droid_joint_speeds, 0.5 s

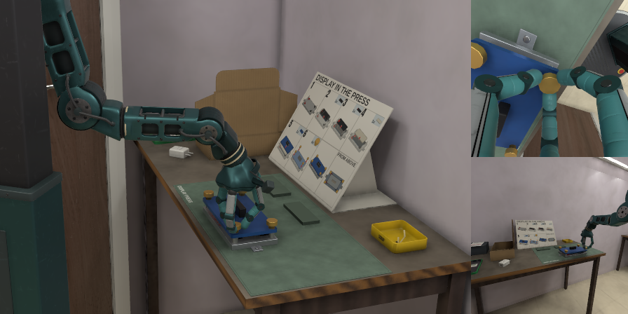R joints 73 7 81 10 -51 165, 214 -379 59, -1 3 -100, -49 87 3, 20, tips 0 -19 151, 16 9 151, -16 9 151. Torso joints 836. Base. Camera -1162 -755 731, 91 25 -34, 27 -96 2

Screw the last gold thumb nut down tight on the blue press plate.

[0.07, 0.04, -0.06, 0.37, -0.14, -0.66, 0.85, 0.000, -0.021, 0.009, 0.024, 0.015, 0.011, -0.029, 0.020, 0.016, 0.000, 0.000, 0.000, 0.000]
